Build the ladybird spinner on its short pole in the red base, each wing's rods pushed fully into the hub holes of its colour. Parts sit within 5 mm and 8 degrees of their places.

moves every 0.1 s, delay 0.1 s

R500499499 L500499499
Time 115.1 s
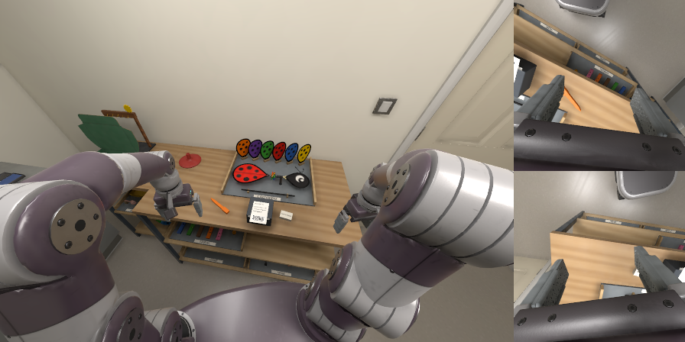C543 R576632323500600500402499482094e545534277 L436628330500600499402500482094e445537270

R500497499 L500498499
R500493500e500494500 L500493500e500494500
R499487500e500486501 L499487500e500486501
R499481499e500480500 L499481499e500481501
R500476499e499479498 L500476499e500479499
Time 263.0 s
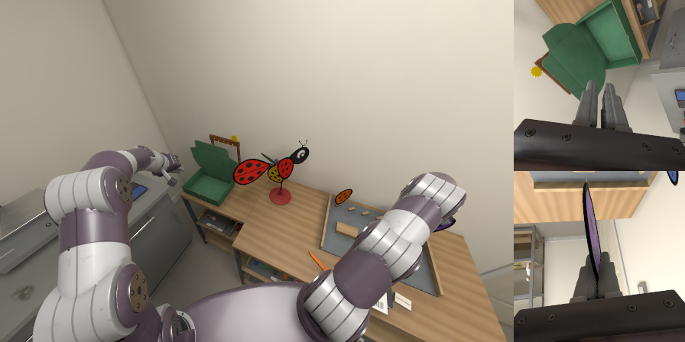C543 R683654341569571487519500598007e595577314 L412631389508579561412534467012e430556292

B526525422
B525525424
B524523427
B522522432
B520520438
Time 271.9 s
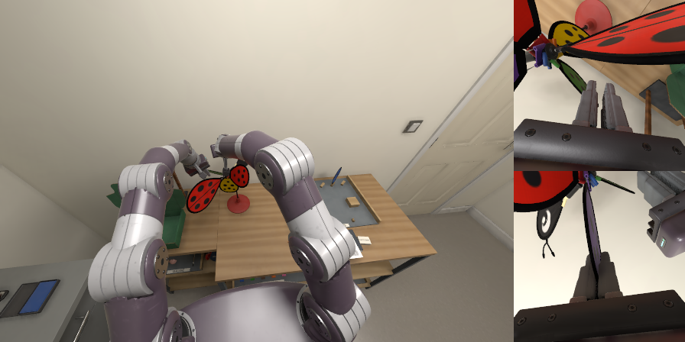C543 R459617404475564573406502466007e511552309 L435649398514593535414529458012e438570314

R501502499
R501502499
R501503499
hold
R501500498501500500500
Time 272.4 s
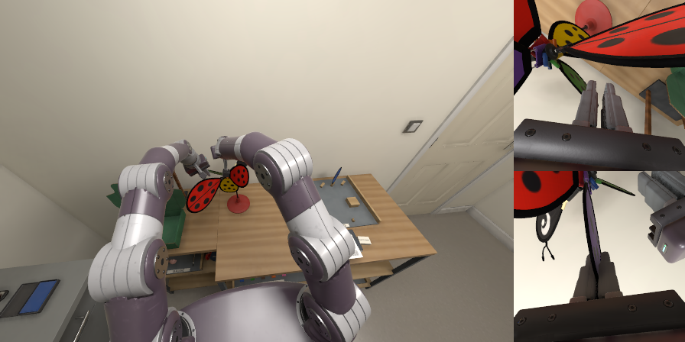C544 R459619405475564573406502466007e510553310 L435649398514593535414529458012e438570314

hold
hold
hold
hold
R500500501499501498500
R499501502498501497500
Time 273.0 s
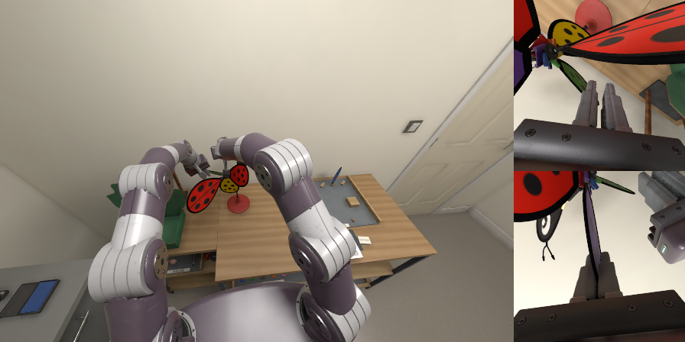C543 R459619405475564573406502466007e510553310 L435649398514593535414529458012e438570314

R497501503497500497500
R496502504497500497500
R498504502498500497500
R500506501499500498500
R501507500
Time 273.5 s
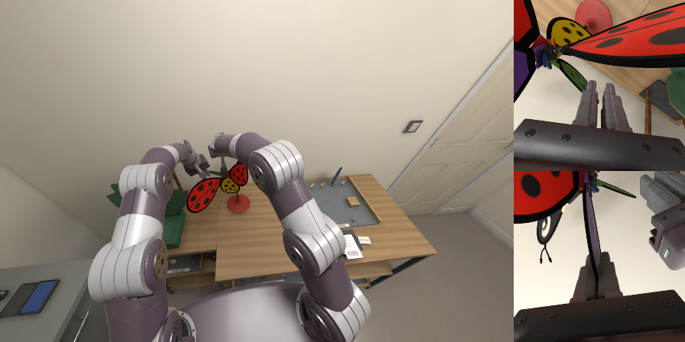C544 R457620407479568570406506466007e508556313 L435649398514593535414529458012e438570314

R502510499
R502512500499500500500
R502514501
R503514501
L501500501
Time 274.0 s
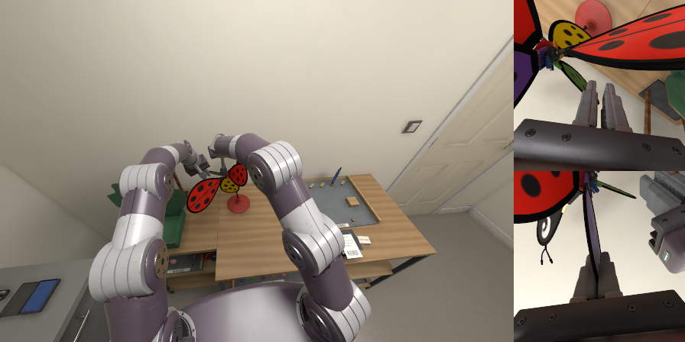C543 R456621408478567571406506466007e507557315 L435649399514593535414529458012e438571316

R503511501
R503508501
R503504500
R502500500
R502497500
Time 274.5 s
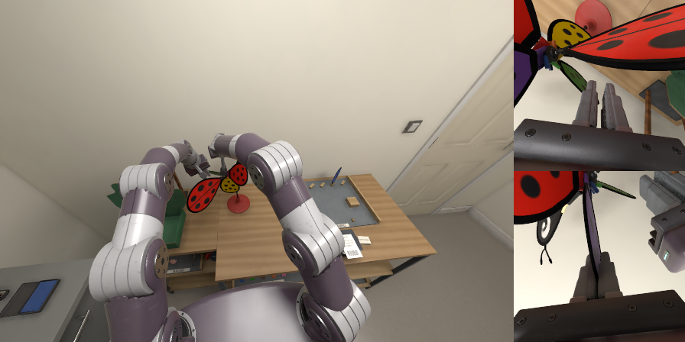C543 R457621407479568570406506466007e507556314 L435649399514593535414529458012e438571315

R502495499
R501495498
hold
hold
hold
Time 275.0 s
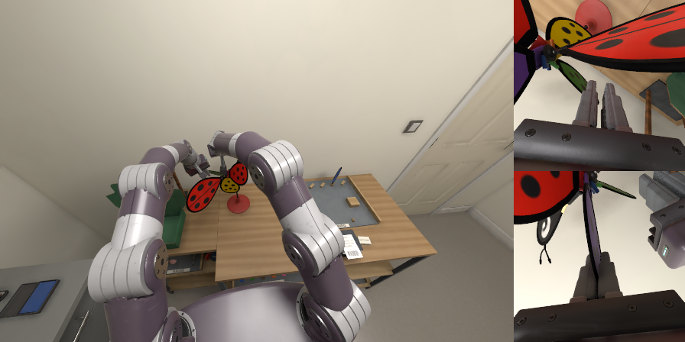C544 R457620407479569569406506466007e508556313 L436649398514593535414529458012e438570314

hold
hold
hold
hold
R504499497501500501500
R506499496503500503500
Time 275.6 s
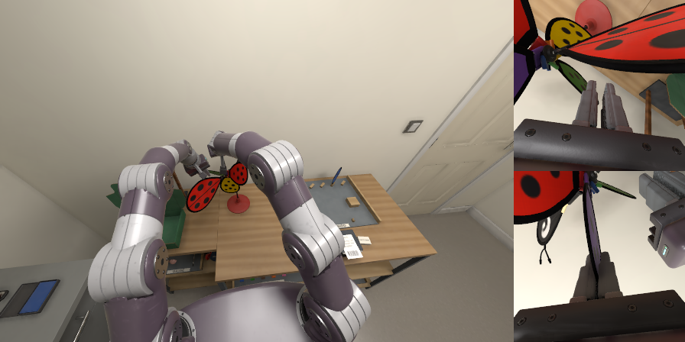C544 R457620407479569570406506466007e508556313 L436649398514593535414529458012e438570314

R509500494505500506500
R511500492507500508500e509492493
R511500491507499508500e511494493
R510501490506499508500
R511503490506499508500
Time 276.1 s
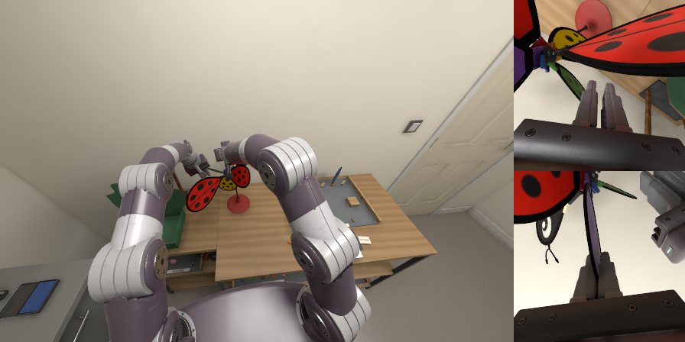C544 R462619403469556577406496465007e514552308 L436649398514593534414529458012e438570314

R512502490506499509500
R513505489506499509500
R513506490507499509500
R515507490507500510500
R517509490508500510500e515529483 Le500501502
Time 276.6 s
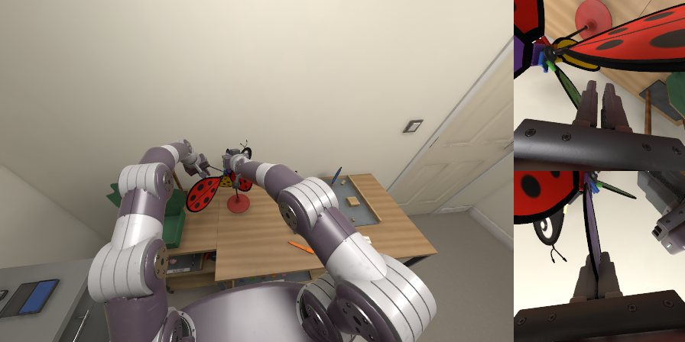C543 R468621399459539582409483463007e525572295 L435649398514593534414529458012e438570314

R516510490509499511500e509508493
R512511489509498513500e505500501 Le500501501
R513512489510498513500e503503505
R514512490510499513500e501506510
R513513490509499513500
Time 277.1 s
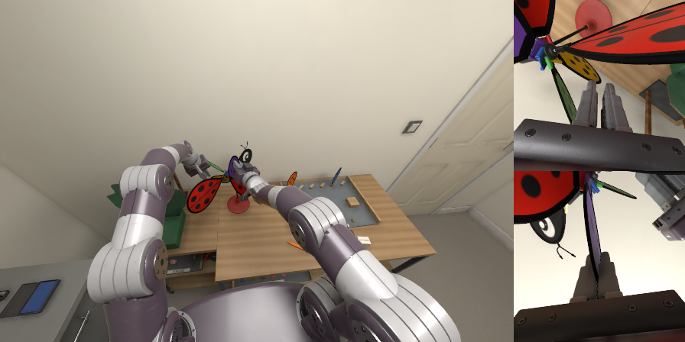C543 R475627394450515586415469456007e528576294 L435650399514593535414529458012e438572314

R513514491510499513500
R512515492509499513500
R511514494508499512500
R508512495507499509500
R506509496504500506500e496512515 Le500502501
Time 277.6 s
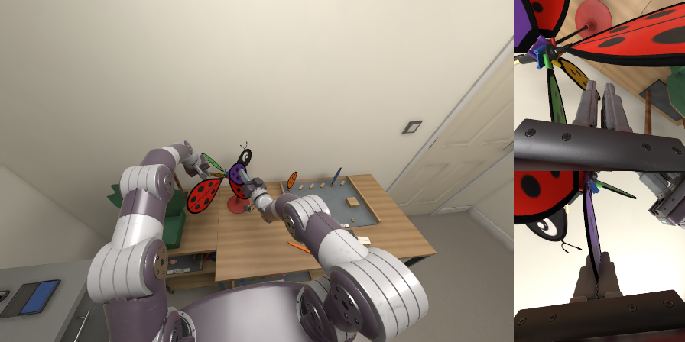C543 R481634390448485584427457447007e526587304 L435650398514593535414529458012e438571314

R504505497502500503523e497506510
Re499503504
hold
hold
R502499497
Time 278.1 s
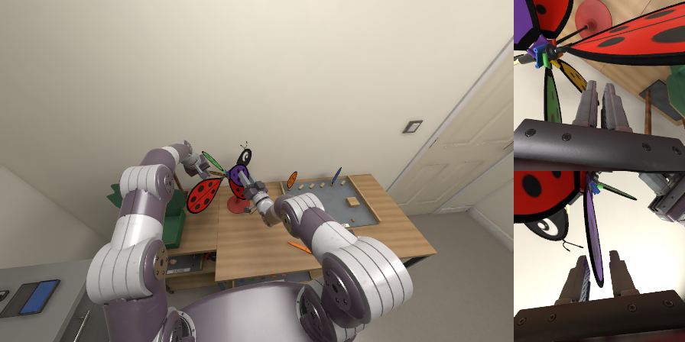C543 R482635389449481584428456446030e526588306 L435650398514593535414529458012e438571314

R506497494e501493502 Le500502501
R513493488
R522488480
R532489477499503501500
R543497481495508502500
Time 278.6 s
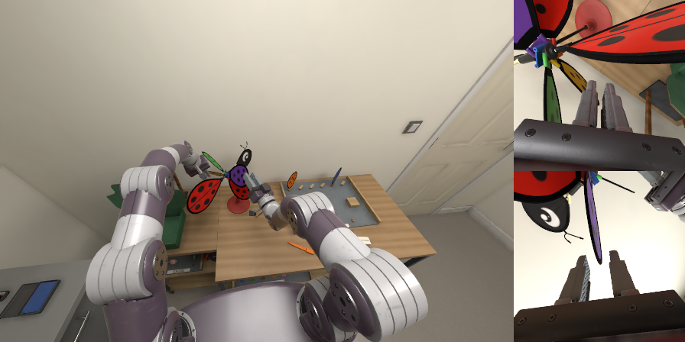C544 R490633383449482584428455447030e529583303 L435650398514593534414529458012e438572314

R552504486492513502500
R556508489490515502500
R557509489490516502500
R558509488490517502500
R559509487490517502500
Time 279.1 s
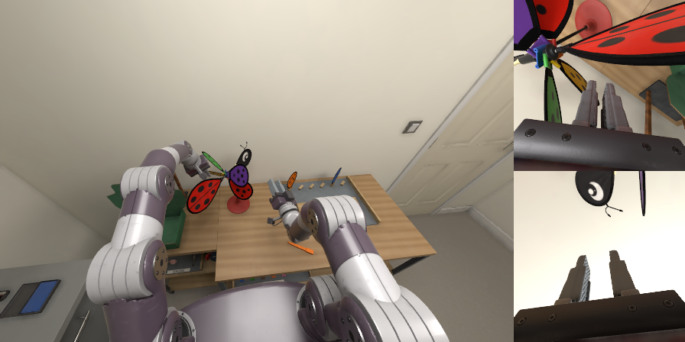C543 R518636376472496596420446474030e537575296 L435650399514593534414529458012e438572314

R559510487490517502500
R559510487490517502500
R559510487490517502500
R559511486489517501500
R559511485489517501500
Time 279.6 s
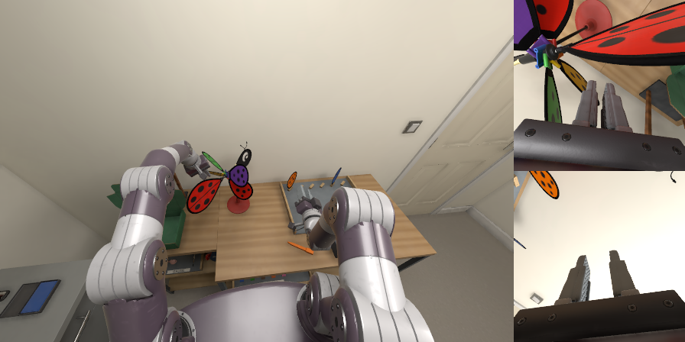C543 R553642369504517598419443513030e547566294 L435650399514593535414529458012e437572314

R558511484490517502500
R558511484490517502500
R558511484489517502500
R558511483489517502500
R558511483489517501500
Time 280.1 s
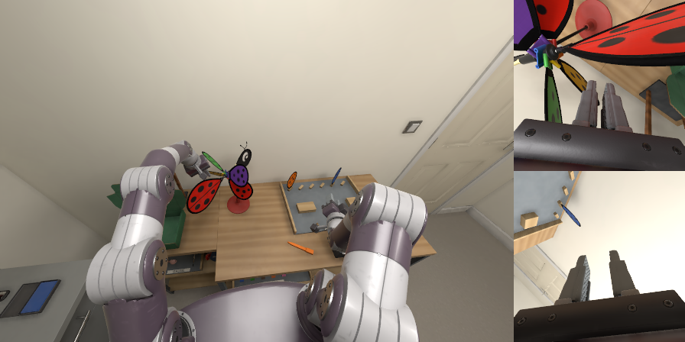C543 R584648361531536588430446547030e555562291 L435650399514593535414529458012e437572314

R558511483489517501500
R558512482489517502500
R557511481489517502500
R556511481489517501500 L499498497
R556512481490517501500 L497495494
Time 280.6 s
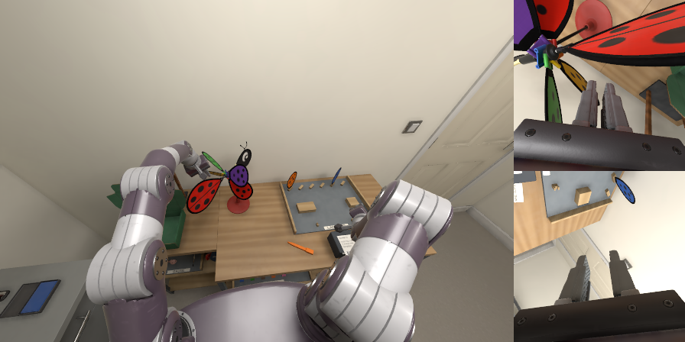C543 R615655353553552566450457575030e564562292 L435650398514593535414529458012e437572314

R555512481490517502500 L495490489
R555512481489517502500 L493485484
R555512480489517502500 L492482480
R554512480490517502500 L491480478
R553513480490516501500 L490479478
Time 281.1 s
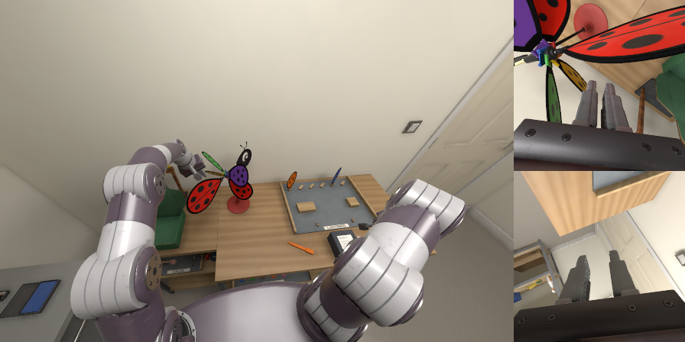C543 R645663343567565536477471593030e577567298 L432642390514593535414529458012e436563306

R552514480489516501500 L490480478
R552515481489517501500 L490481478
R551517481490516501500 L490481478
R548519481490516501500 L490480478
R542521482491515501500 L490480478
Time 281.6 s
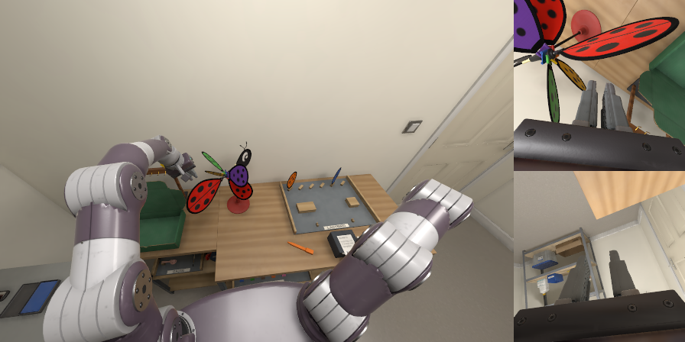C543 R674672334571570502506491599030e595578307 L427631379514593535414529458012e435554295

R533521485493512501500 L491482481
R521516490495508501500 L492487485
R510509494497505500500 L494492490
R503503497 L496496495
hold
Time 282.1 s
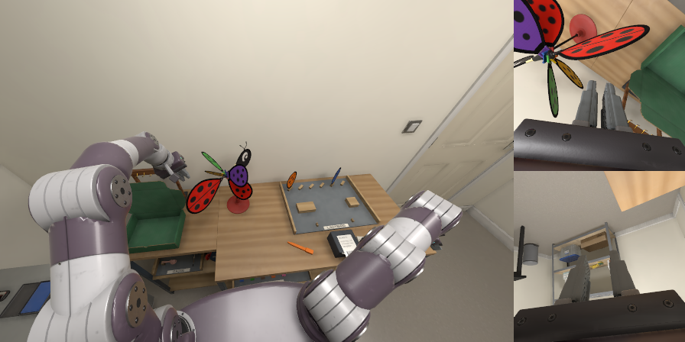C543 R684680329569571486520500598030e602589310 L424625373514593535414529458012e435550290

hold
hold
hold
hold
R498498499 L498499498
hold
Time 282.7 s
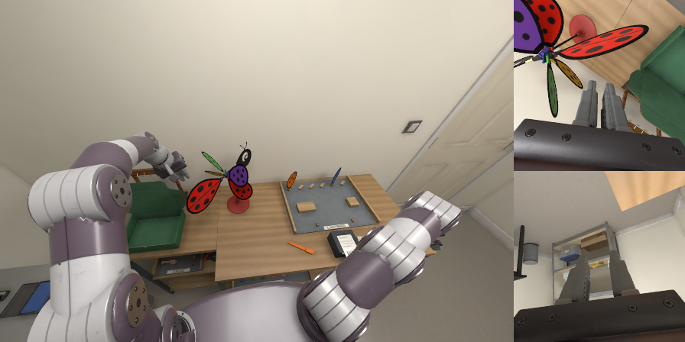C543 R684680329569571486520499598030e602590310 L424625373514593535414529458012e435550289

hold
hold
hold
B498498504
B495494511
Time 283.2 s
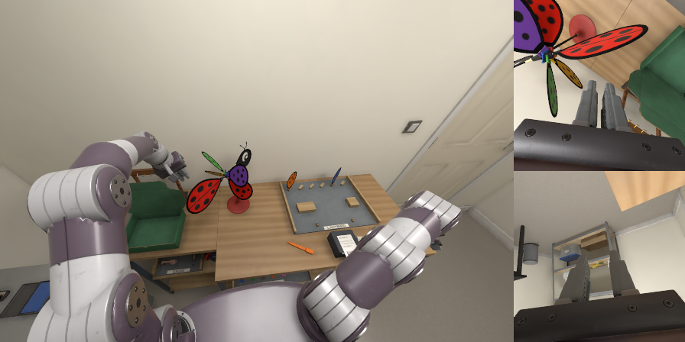C543 R684680329569571486520499598030e603590309 L424626372514593534414529458012e435550289

L499499498 B491488520
B487482530
B482477539
B479473547
B476469554
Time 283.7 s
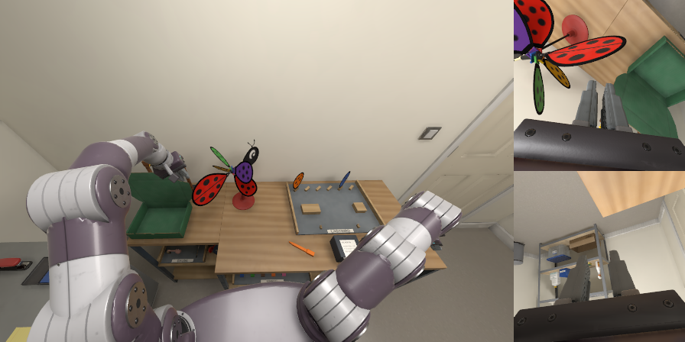C543 R684680329569571486520499598030e603590309 L424625372514593535414529458012e435550289

B474464560
B472460566
B470458572
B468456576
B467454578
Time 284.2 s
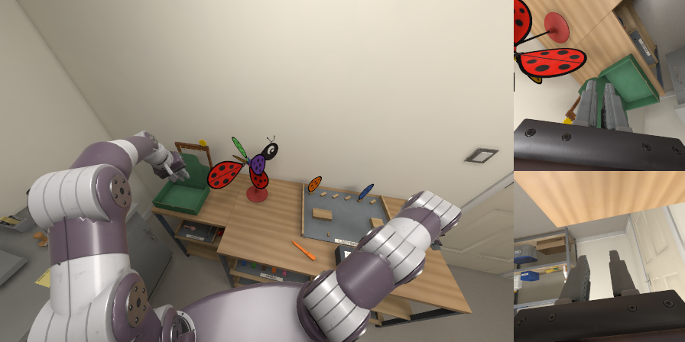C543 R684680329569571486520499598030e603590310 L424625373514593535414529458012e435550289

B466453579
B466452580
B467452579
B467454578
B468456575
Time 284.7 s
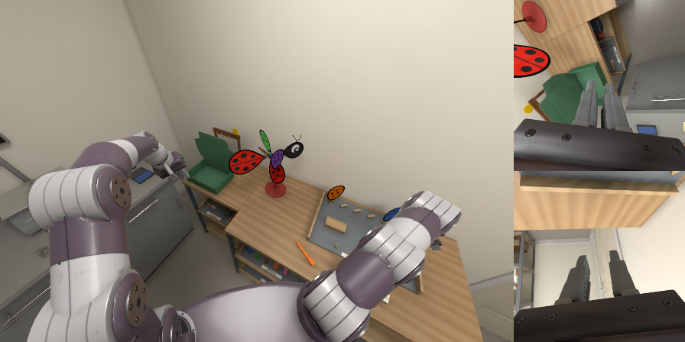C543 R684680330569571486520499598030e602590309 L424625373514593535414529458012e433550294

B470458571
R498498499 B472461566
B474465560
B477469553
B480473545
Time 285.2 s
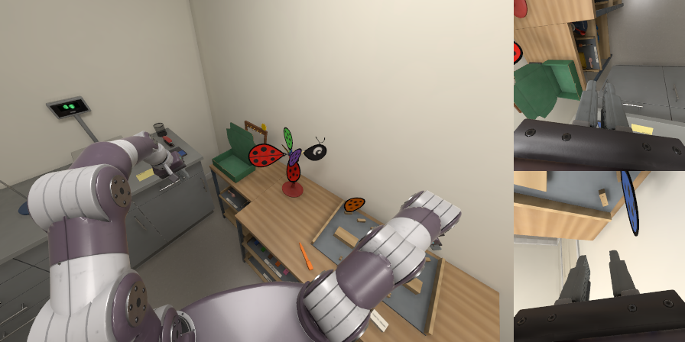C543 R684680329569571486520499598030e602590310 L423625373514593535414529458012e434550290

B484478537
B487484529
B491489520
B495494510
hold
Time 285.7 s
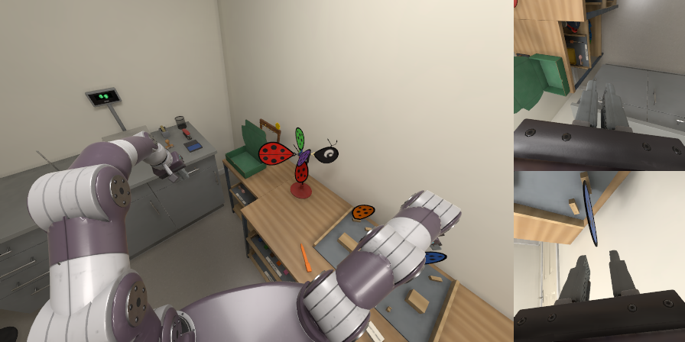C543 R683680329569571486520499598030e602590310 L423625373514593535414529458012e434550290

hold
hold
hold
hold
hold
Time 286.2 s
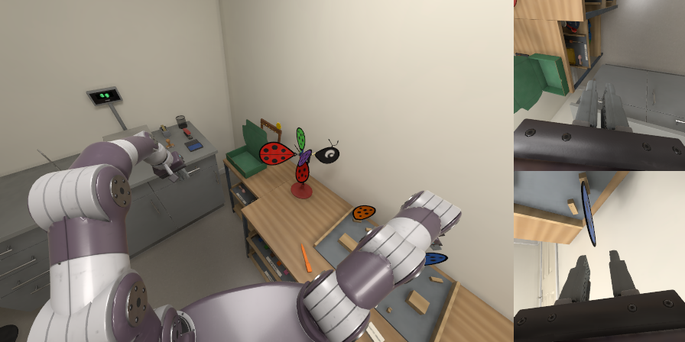C543 R684680329569571486520499598030e603590310 L424626373514593534414529458012e435550289

hold
hold
R500504498 Le501505499
R503510496
R506518493
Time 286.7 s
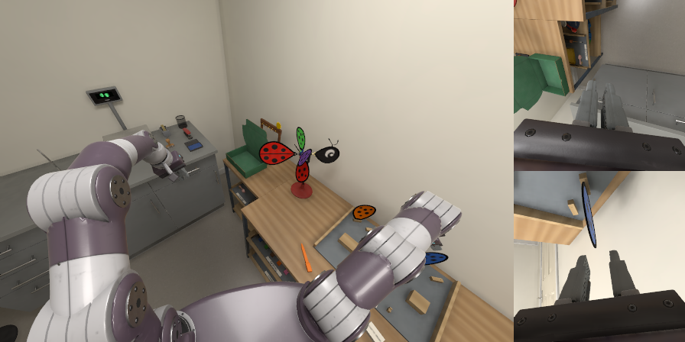C543 R684681329569571486520499598030e603589310 L424624373514593535414529458012e435549289

R509524491
R512527491
R514525492500501500490
R514520494
R513515495
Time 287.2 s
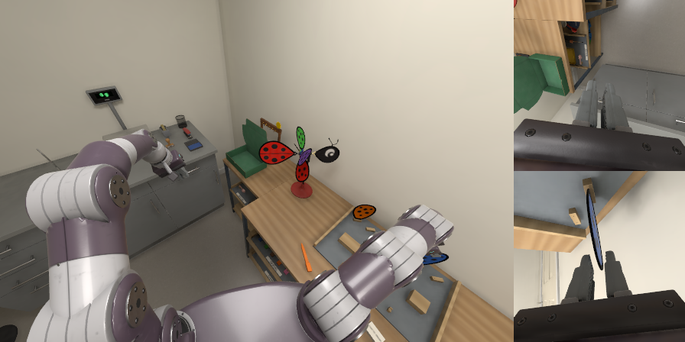C543 R691694325568571485521500598020e607603308 L423624373514593535414529458012e435550289

R511510496
R507507497
R503503498
hold
hold
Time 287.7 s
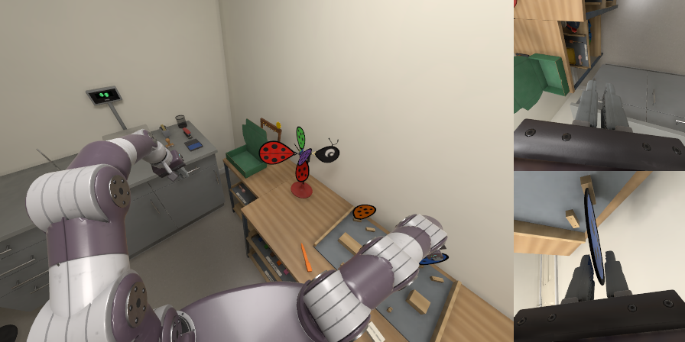C543 R695699324569571485521500598020e609612307 L423624373514593535414529458012e435550289

R499499499500500499480
hold
hold
hold
R499497499
R499492499
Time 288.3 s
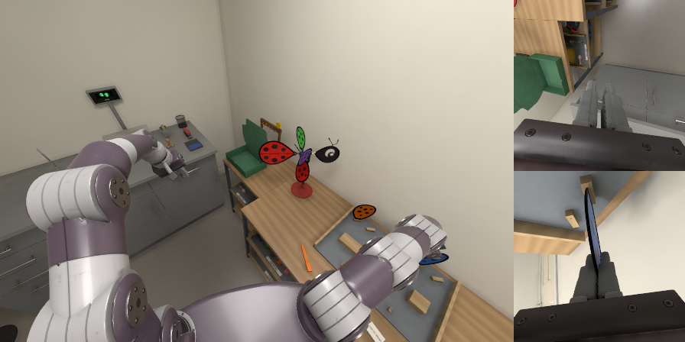C543 R695699324569571485521500598007e609612307 L424624373514593535414529458012e435550289

R499486499
R499478498
R499471498
R499461498
R499452498
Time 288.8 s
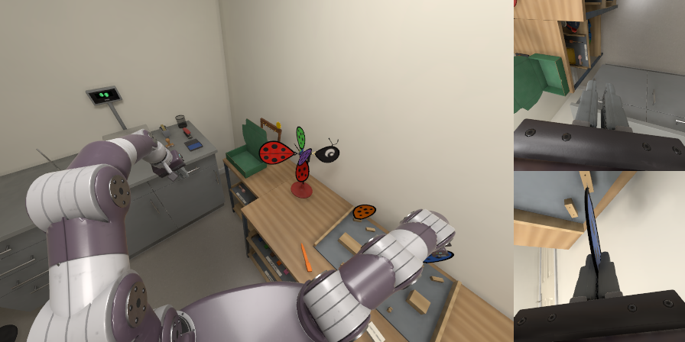C543 R695688324569571486521499598007e608600306 L423624373514593535414529458012e435550289

R499446498500500501500
R499445497
R499448497
R499453498
R499465499
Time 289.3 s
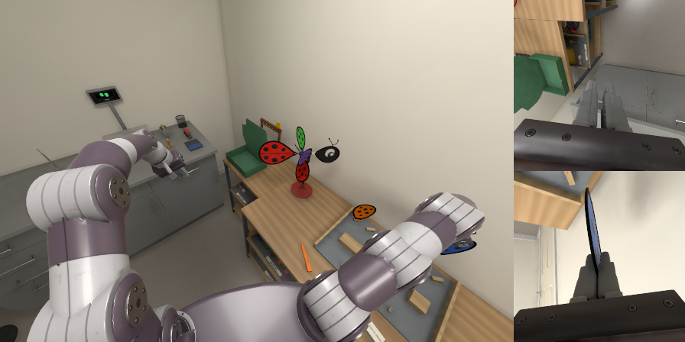C543 R695663324569571486520500598007e604583304 L423624373514593535414529458012e435550289

R499478499
R500489499
hold
hold
hold
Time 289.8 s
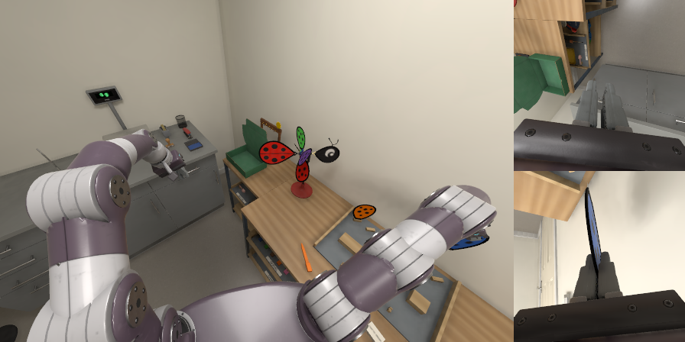C543 R695653324569571486521500598007e602577303 L423624373514593535414529458012e435550289

hold
hold
hold
R498498498
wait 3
B501501498
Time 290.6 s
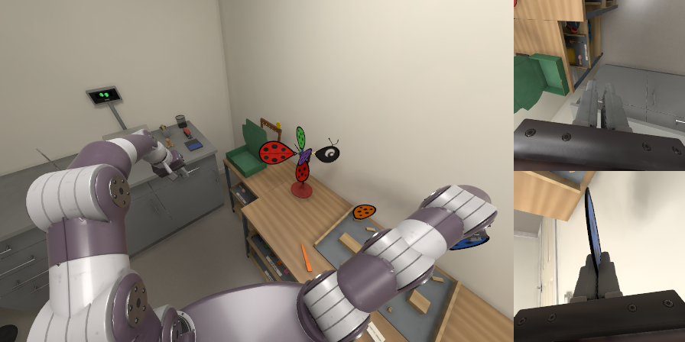C543 R695652324569571486521500598007e602577303 L424624373514593535414529458012e435550289

B503504492
B507508483
B511513473
R497498500 B515517464
B519521456
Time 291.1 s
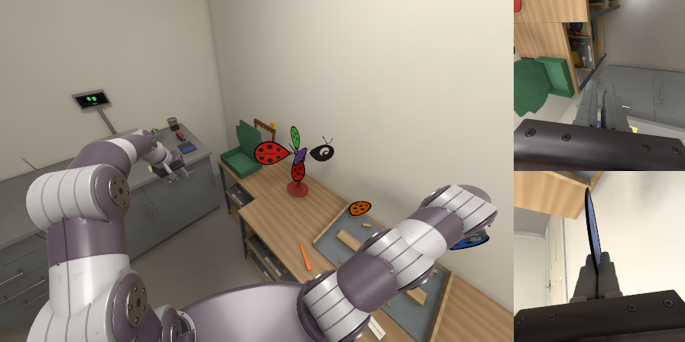C543 R695652324569571486521500598007e601576303 L423624373514593535414529458012e434550290

B522524449
B525527443
B527529436
B530531431
B532533427
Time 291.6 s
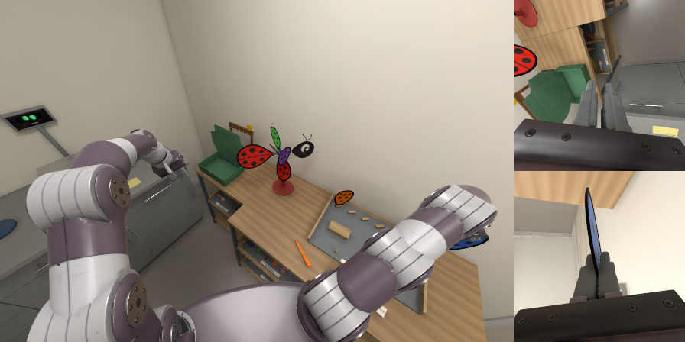C543 R695652324569571486521500598007e602577303 L423624373514593535414529458012e435550290

B533535423
B534536421
B535536420
B535536420
B534536421
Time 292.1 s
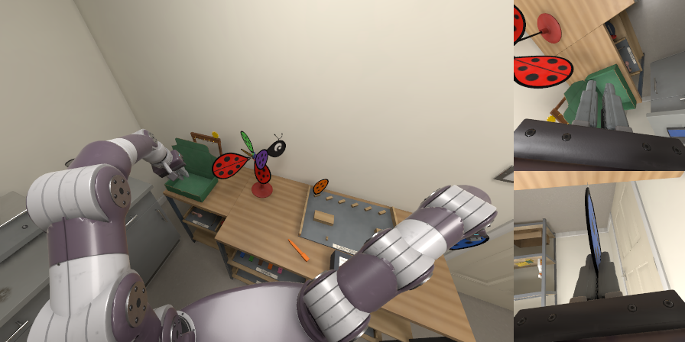C543 R695652324569571486521500598007e603577303 L424624373514593535414529458012e435550290

B533535423
B532533426
B530532430
B528530435
B525527442
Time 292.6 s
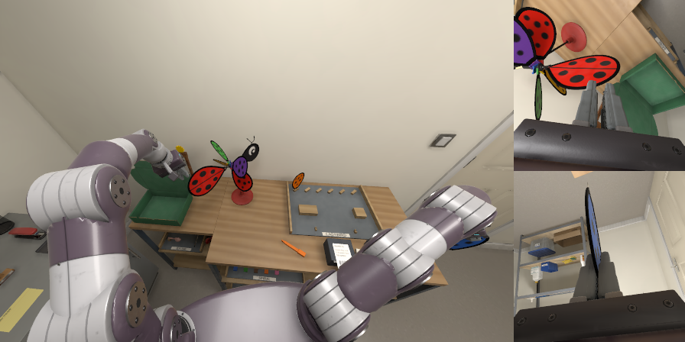C543 R695652324569571486521500598007e603577304 L424624373514593534414529458012e436550287

B522523449
B519520456
B515517464
B511513472
B508509481
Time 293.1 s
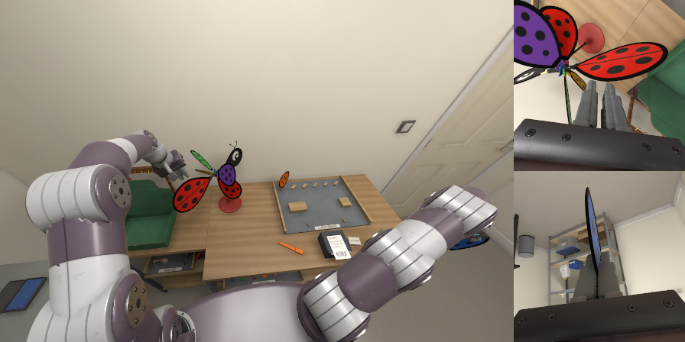C544 R696652323569571486521500598007e603577302 L424624372514593534414529458012e435550289

B504505491
hold
hold
hold
hold
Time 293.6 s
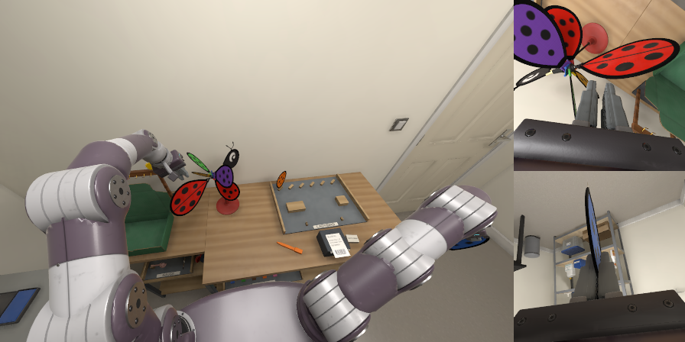C543 R695653324569571486521500598007e602577303 L424624373514593535414529458012e435550289

hold
R493495501 L499501504
R487491502500499500500 L502502508
R475485505500498500500 L503502511
R464480508500497500500 L503503513500499500500
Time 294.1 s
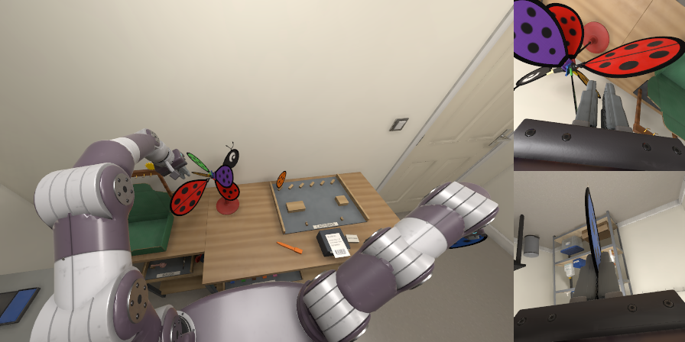C543 R689649325569571487519500598007e598571303 L424625376514593534414529458012e434551292

R456477510500496500500 L502504514
R452477512500495501500 L501505513
R450478512500495501500 L500505513
R450479511500495501500 L500506512501499500500
R450480511500494501500 L499507511
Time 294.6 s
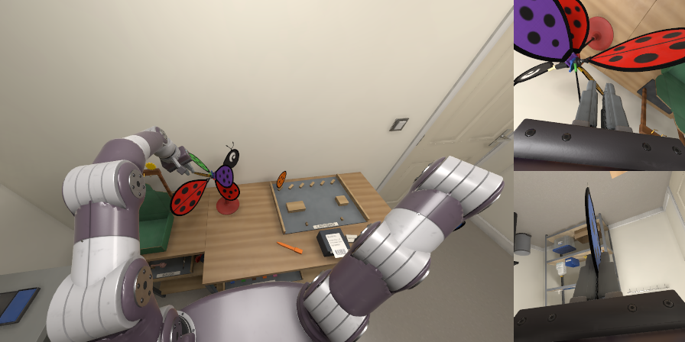C543 R667638331571570493511500599007e584556302 L426628383514593534414528457012e435555298

R450480512500493501500 L497509510
R450480513500493500500 L494510508
R449480513500493500500 L492511506
R449480512500493501500 L491512503
R449481512500493501500 L490511501501499500500
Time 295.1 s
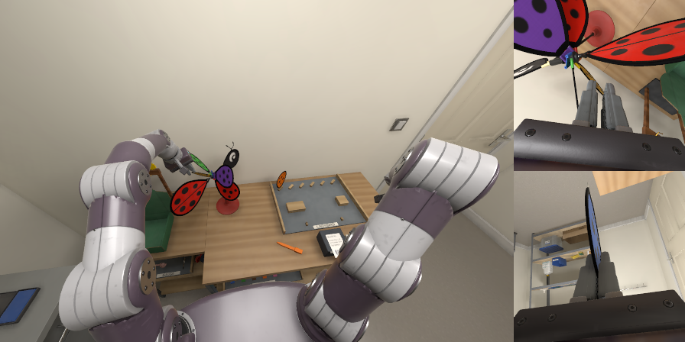C543 R638626339571570503496500600007e562542295 L423634389513593535414529457012e433561304

R449482513500492501500 L490512499
R450482514501491500500 L490512499
R450482513500491500500 L491512499
R449482513500491501500 L492513500
R449483514500491501500 L493513502500499500500
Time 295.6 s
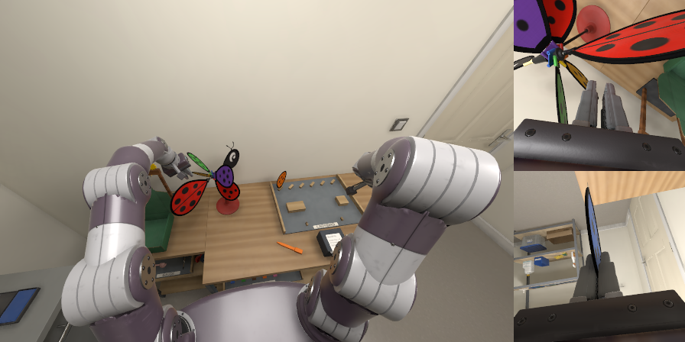C543 R610616347570570515480499598007e547536285 L418642389513593535415529456012e430565306

R449483515500490500500 L496513504
R449483515500490500500 L500512507
R449484514500489501500 L502510509
R449485514500489501500 L503507509
R448484515500489501500 L504505508
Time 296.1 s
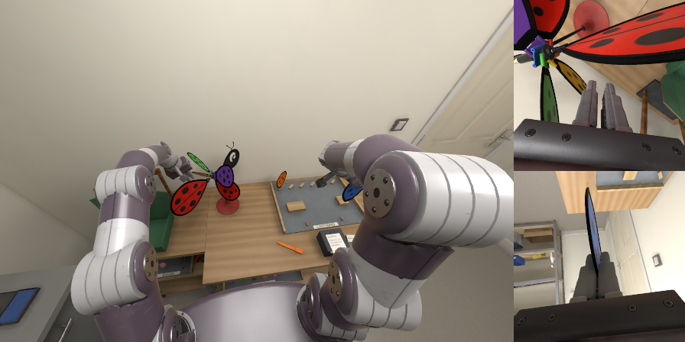C543 R582607354567569528462500592007e541534277 L418648393513593535415529455012e429570311

R448485515500488500500 L503502504
R448486515500487500500
R447486515500487501500
R447486515501487501500
R447486516501487500500
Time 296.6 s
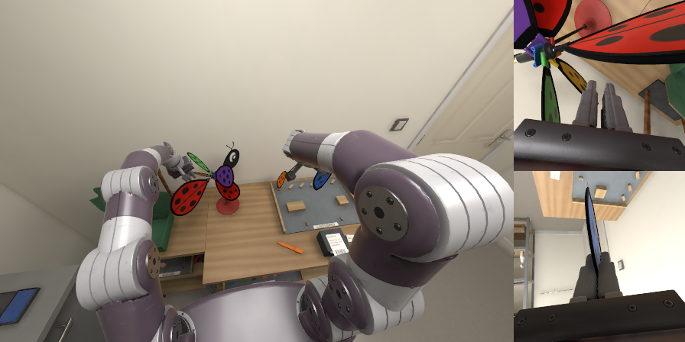C543 R556600362560569541444500583007e538533276 L418649395513593535415529455012e430571312

R447487516500486500500
R447488516500485500500
R447488516500485500500
R446489516500485500500
R446490516500485500500
